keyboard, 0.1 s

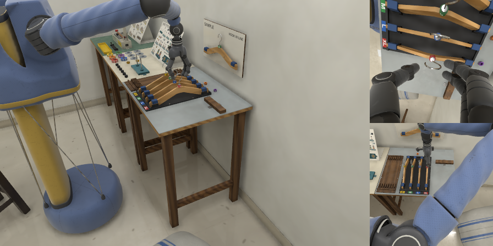R -61 654 1553, 0 100 -1, 83 0 56, 56, tips 0 -40 177, 15 39 178, -15 39 178. Base. Camera 1651, -2 54 84, 100 4 0

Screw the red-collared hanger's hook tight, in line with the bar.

> r21 s1
